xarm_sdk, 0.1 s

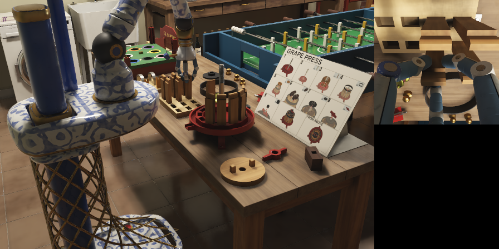R 445 183 119, 0 0 -100, 54 84 0, 19, tips 0 -16 146, 14 8 146, -18 9 149. Base. Camera -315 -1265 707, 41 79 -45, 88 -48 -4
arm.set_servo_cartesian([445.2, 183.3, 118.8, 180.0, -0.2, 147.1])
arm.set_gripper_position(115)
arm.move_thumb(0.0, -16.2, 146.2)
arm.move_index(14.4, 8.2, 146.4)
arm.move_middle(-18.0, 9.0, 148.8)
base.move(0.0, 0.0, 0.0)

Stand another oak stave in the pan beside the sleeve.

arm.set_servo_cartesian([445.2, 183.4, 138.5, 180.0, -0.2, 147.1])
arm.set_gripper_position(27)
arm.move_thumb(0.0, -15.0, 145.8)
arm.move_index(8.3, 7.2, 144.0)
arm.move_middle(-12.9, 7.3, 147.1)
base.move(-0.2, 0.1, 0.0)
